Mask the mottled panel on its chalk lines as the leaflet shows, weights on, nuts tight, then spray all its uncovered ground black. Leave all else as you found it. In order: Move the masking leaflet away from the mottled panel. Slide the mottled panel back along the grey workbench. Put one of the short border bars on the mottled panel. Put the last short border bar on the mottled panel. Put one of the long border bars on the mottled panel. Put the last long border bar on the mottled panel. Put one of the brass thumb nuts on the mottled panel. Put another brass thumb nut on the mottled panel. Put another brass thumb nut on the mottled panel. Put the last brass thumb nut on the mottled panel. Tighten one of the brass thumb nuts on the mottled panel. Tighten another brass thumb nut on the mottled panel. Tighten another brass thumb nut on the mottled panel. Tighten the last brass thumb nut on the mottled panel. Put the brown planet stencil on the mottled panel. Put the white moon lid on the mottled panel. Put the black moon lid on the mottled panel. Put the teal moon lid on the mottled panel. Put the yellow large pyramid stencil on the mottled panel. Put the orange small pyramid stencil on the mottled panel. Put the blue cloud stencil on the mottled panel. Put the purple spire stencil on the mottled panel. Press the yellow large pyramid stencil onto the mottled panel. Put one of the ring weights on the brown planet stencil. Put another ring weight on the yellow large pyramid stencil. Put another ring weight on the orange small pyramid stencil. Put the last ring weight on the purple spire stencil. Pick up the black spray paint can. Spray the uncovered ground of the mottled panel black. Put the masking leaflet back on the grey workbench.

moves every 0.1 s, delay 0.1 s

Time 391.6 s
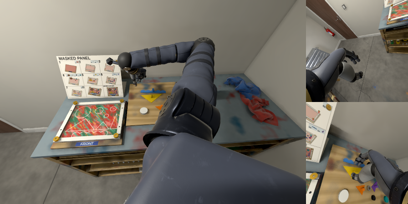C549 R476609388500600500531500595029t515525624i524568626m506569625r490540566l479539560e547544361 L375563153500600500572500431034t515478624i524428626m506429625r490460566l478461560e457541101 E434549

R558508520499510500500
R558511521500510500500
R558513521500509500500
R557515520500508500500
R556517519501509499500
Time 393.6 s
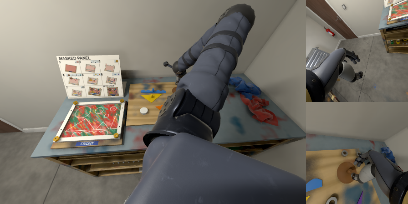C549 R547634413500600500565500576029t515525624i524568626m506569625r490540566l479539560e558524350 L375563153500600500572500431034t515478624i524428626m506429625r490460566l478461560e457541101 E434549

R499518501499500499500
R500522501
R501521501t500501500i500499500
R500517500t500505499i500496499m500497499r500500499l500500499
R500512500t500502500i500498500m500497500
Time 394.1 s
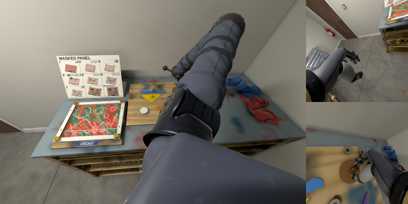C549 R547642413500600499564500576029t515525624i524568626m506569625r490540566l479539560e557530353 L375563153500600500572500431034t515478624i524428626m506429625r490460566l478461560e457541101 E434549

R500506499t500504499i500497499m500498499
Rt500499500i500501500m500501500
Rm500500501l500500501
Rt500502501i500497501m500497501
Ri500496500m500495500
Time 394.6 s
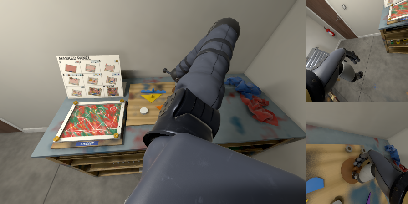C549 R547646414501600499564500576024t515528624i524566625m506567625r490540566l479539559e556532355 L375563153500600500572500431034t515478624i524428626m506429625r490460566l478461560e457541101 E434549

Rt500504500i500495500m500494499
R500500500t500505500i500494500m500494500
Rt500505500i500495500m500495500
Rt500504500i500494500m500495500
Rt500500499i500494500m500500499
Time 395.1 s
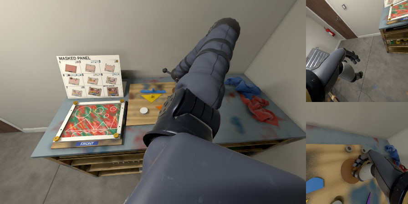C549 R547645414501600500565500576011t515533625i524559626m507559626r490540566l479539560e556532355 L375563153500600500572500431034t515478624i524428626m506429625r490460566l478461560e457541101 E434549

Rt500505499i499498499m500498499l500500499
Rt501510497i499497498m499496498r500501498l500500498
Ri499499499r500500497l501500497
Ri499497499r500500497
Rt501507498i499496499r500500497l501501497
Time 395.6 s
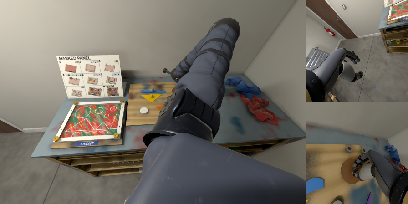C549 R547646414501600499565500576009t515534624i524557626m506558625r490541564l479539558e556532355 L375563153500600500572500431034t515478624i524428626m506429625r490460566l478461560e457541101 E434549

Rt500507498i499495498r500500497
Rr500500497l500500498
Rr500501497l500500498
hold
hold
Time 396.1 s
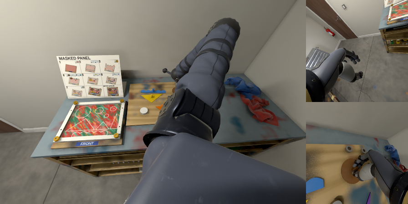C549 R547646414501600499565500576008t515534624i524557625m506558625r490540560l479540554e556532355 L375563153500600500572500431034t515478624i524428626m506429625r490460566l478461560e457541101 E434549

Rr500501499l500501499
hold
hold
hold
hold
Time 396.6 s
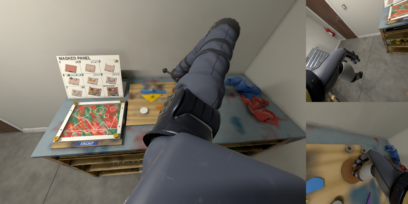C549 R547646414501600499565500576008t515534624i524557625m506558625r490542558l478541553e556532355 L375563153500600500572500431034t515478624i524428626m506429625r490460566l478461560e457541101 E434549

hold
hold
hold
hold
hold
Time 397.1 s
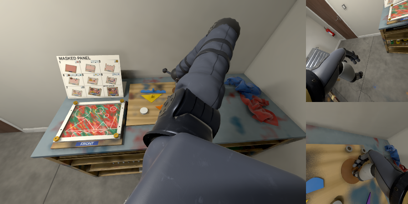C549 R547646414501600499565500576008t515534624i524557625m506558625r490542558l478541553e556532355 L375563153500600500572500431034t515478624i524428626m506429625r490460566l478461560e457541101 E434549

hold
hold
hold
hold
hold
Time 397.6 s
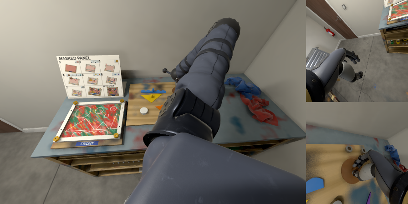C549 R547646414501600499565500576008t515534624i524557625m506558625r490542558l478541553e556532355 L375563153500600500572500431034t515478624i524428626m506429625r490460566l478461560e457541101 E434549

hold
hold
hold
hold
R500488500
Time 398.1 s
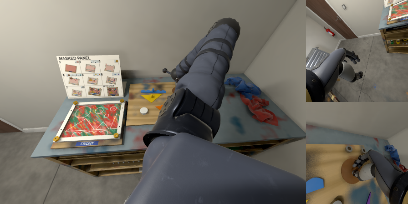C549 R547646414501600499565500576008t515534624i524557625m506558625r490542558l478541553e556532355 L375563153500600500572500431034t515478624i524428626m506429625r490460566l478461560e457541101 E434549

R499475500
R495462498
R486456495500498500500
R468464489500494500500
R452477484500491500500t499509498r500501499l500501499
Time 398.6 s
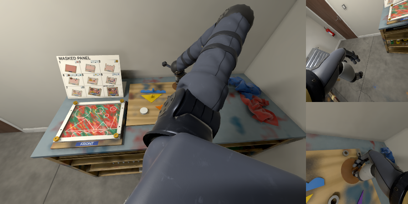C549 R544631413501600500564500577008t515534624i524557625m506558625r490542558l478541553e558522350 L375563153500600500572500431034t515478624i524428626m506429625r490460566l478461560e457541101 E434549

R443489483500490500500t499510497i499495498m501495498
R441496483500490501500r499501498l500501499
R440500482499489501500t500510497l500500499
R440500482499489500500
R441500481500490500500
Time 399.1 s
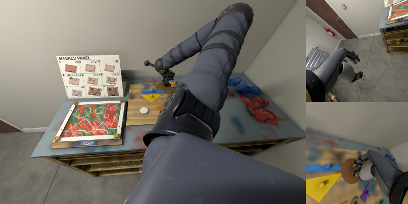C549 R514624403500600500548500588008t514534624i524556625m507558625r490543556l478542551e557524351 L375563153500600500572500431034t515478624i524428626m506429625r490460566l478461560e457541101 E434549

R441500481500490501500
R440501481500489501500
R440501482500489500500
R441500482500489500500
R441500481500490501500t501511497
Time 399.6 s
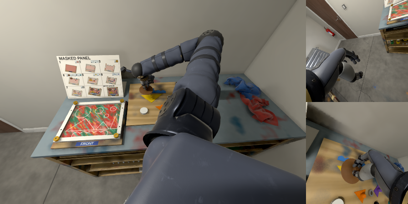C549 R482624393501600500530500595008t514534624i524556625m507558625r489543556l478542551e548545361 L375563153500600500572500431034t515478624i524428626m506429625r490460566l478461560e457541101 E434549

R441500481500490501500
R440500481500489500500
R440500481500489500500e453540501
R441501481501490501500e451532498
R441500482501490501500
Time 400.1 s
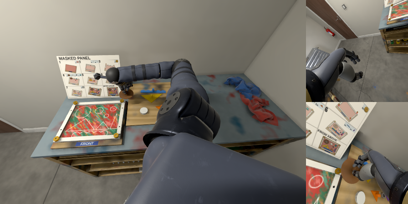C549 R449624382501600499510501599008t514534624i524556625m507559625r489543556l478542551e527573364 L375563153500600500572500431034t515478624i524428626m506429625r490460566l478461560e457541101 E434549

R441500481500489500500
R441499481500489501500
R441500481500489501500t502511497m499494498
R441501481500490501500
R441501481500490501500
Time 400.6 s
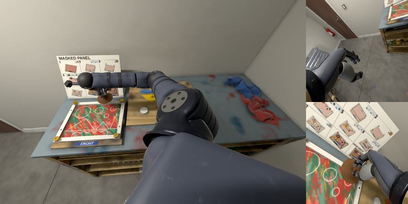C549 R416624372500600500490500599008t515534624i524556625m507559625r489543556l478542551e499584358 L375562153500600500572500431034t515478624i524428626m506429625r490460566l478461560e457541101 E434549

R441504482501489501500e453499481
R443509482501489501500
R451519485500491501500
R462528488500493501500
R479529494
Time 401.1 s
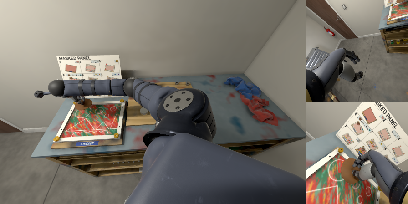C549 R385628362500600500471500596008t515535625i524557625m506558626r489543556l478542551e473585347 L375563153500600500572500431034t515478624i524428626m506429625r490460566l478461560e457541101 E434549

R493525498500499501500
R501515501
R502505501t501509497i499496499m500495498
Rt501507498i499497499
Rr500500501
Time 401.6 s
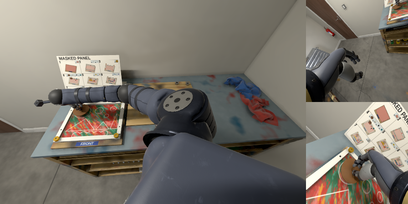C549 R380638360500600500468500595008t515535625i524557625m506558626r489543556l478542551e469588341 L375563153500600500572500431034t515478624i524428626m506429625r490460566l478461560e457541101 E434549

Rt500507498m500496498l501500501
hold
hold
R500506500
R500512500
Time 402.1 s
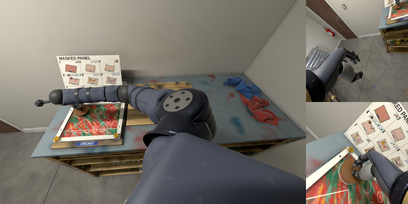C549 R380638360500600500468500595008t516534625i523557625m506558625r490543557l478542552e469589342 L375563153500600500572500431034t515478624i524428626m506429625r490460566l478461560e457541101 E434549

R500513499
R501510500
R501505501501500500500
hold
R500501500
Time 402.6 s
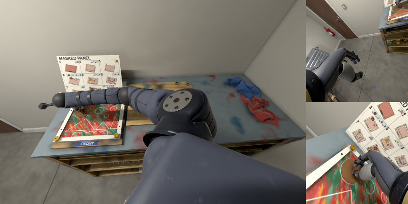C549 R380644360500600500468500595008t516534625i523557625m506558625r490543557l478542552e469591340 L375563153500600500572500431034t515478624i524428626m506429625r490460566l478461560e457541101 E434549

hold
hold
Rt499509497
Ri500496499m500495498
Rt499510497i499495499r500500499l500500499
